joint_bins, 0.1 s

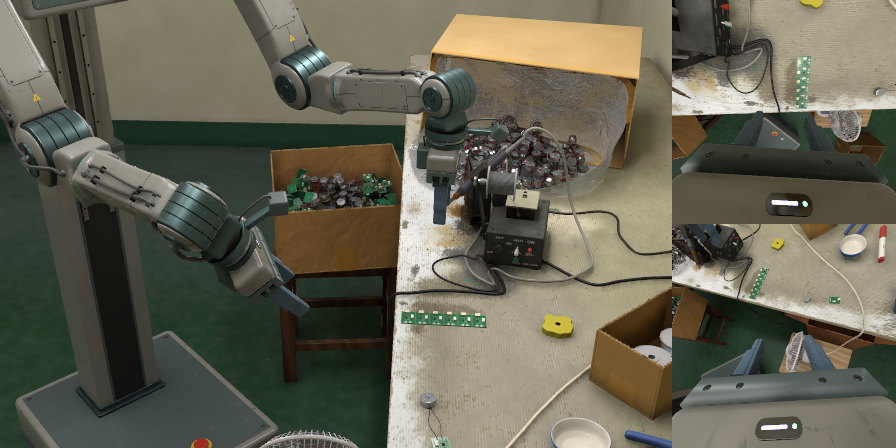R joints 35 -6 62 34 -90 -61, 698 -45 984, 7 63 -77, 92 -33 -19, 58. L joints 26 11 77 10 -104 36, 622 335 947, -1 0 -100, 61 -79 0, 59. Torso joints 945. Camera 1513 -623 1654, -68 55 -49, 64 77 -2

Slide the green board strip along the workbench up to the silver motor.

130 125 125 132 130 117 123 133 126 117 125 134 132 137 128
